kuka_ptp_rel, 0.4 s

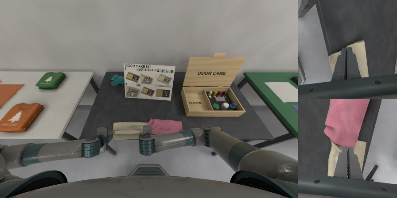R joints 35 15 -94 123 1 -107 4, 400 11 51, 55 0 -83, -83 0 -55, 3. L joints 25 58 -84 136 -5 -78 -2, 398 264 45, 57 0 -82, 82 0 57, 2. Torso joints 853. Base. Head 0 52. Camera 129 2 771, 62 0 -79, 0 -100 0

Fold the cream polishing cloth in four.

R: PTP_REL {A1 -2.08, A2 -0.67, A3 -7.90, A4 -3.69, A5 -15.35, A6 -0.13, A7 3.47}
R: GRIP(3.3)
L: PTP_REL {A1 -8.52, A2 -1.76, A3 -1.70, A4 -5.38, A5 -24.20, A6 1.52, A7 7.93}
L: GRIP(2.9)
